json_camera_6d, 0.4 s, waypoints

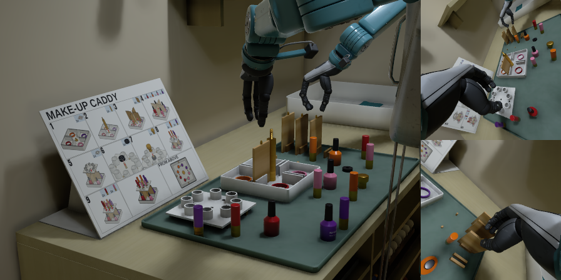R 305 -98 1740, 2 96 28, -84 -14 52, 24, tips 15 27 125, 24 66 125, 7 66 126. L 96 -47 1218, 2 96 29, 21 28 -94, 35, tips 15 -22 124, 24 -72 125, 6 -72 125. Base. Camera 562, -2 -96 -28
{"right": {"position": [0.305, -0.098, 1.740], "rotation": [-0.541, 0.247, -0.804, -0.841, -0.136, 0.524], "gripper": 0.024, "thumb": [0.015, 0.027, 0.125], "index": [0.024, 0.066, 0.125], "middle": [0.007, 0.066, 0.126]}, "left": {"position": [0.096, -0.047, 1.218], "rotation": [0.977, -0.082, 0.197, 0.213, 0.277, -0.937], "gripper": 0.035, "thumb": [0.015, -0.022, 0.124], "index": [0.024, -0.072, 0.125], "middle": [0.006, -0.072, 0.125]}, "base": [0.000, 0.000, 0.000]}

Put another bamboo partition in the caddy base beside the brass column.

{"right": {"position": [0.307, -0.092, 1.747], "rotation": [-0.543, 0.249, -0.802, -0.840, -0.137, 0.526], "gripper": 0.024, "thumb": [0.015, 0.027, 0.125], "index": [0.024, 0.066, 0.125], "middle": [0.006, 0.066, 0.126]}, "left": {"position": [0.095, -0.047, 1.218], "rotation": [0.977, -0.082, 0.197, 0.213, 0.277, -0.937], "gripper": 0.035, "thumb": [0.015, -0.022, 0.124], "index": [0.024, -0.072, 0.125], "middle": [0.006, -0.071, 0.125]}, "base": [0.000, 0.000, 0.000]}
